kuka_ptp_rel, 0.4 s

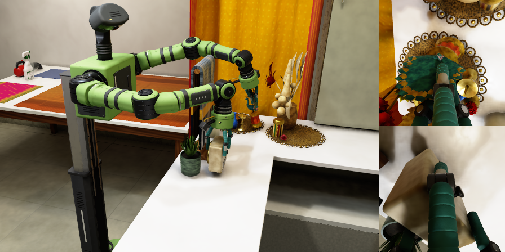R joints 90 21 -83 62 83 -99 -50, 593 -155 96, 0 -9 -100, 100 0 0, 80. L joints 108 24 -115 56 90 -83 59, 660 284 153, 23 33 -92, 51 -84 -18, 9. Torso joints 889. Camera 813 -1314 694, -26 88 -39, 96 28 0

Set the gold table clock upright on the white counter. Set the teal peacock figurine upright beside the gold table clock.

R: PTP_REL {A1 0.75, A2 -1.02, A3 0.10, A4 -2.62, A5 0.12, A6 -0.52, A7 -1.61}
R: GRIP(59.7)
L: PTP_REL {A1 5.30, A2 2.21, A3 0.69, A4 4.77, A5 1.46, A6 -4.35, A7 0.75}
L: GRIP(0.0)
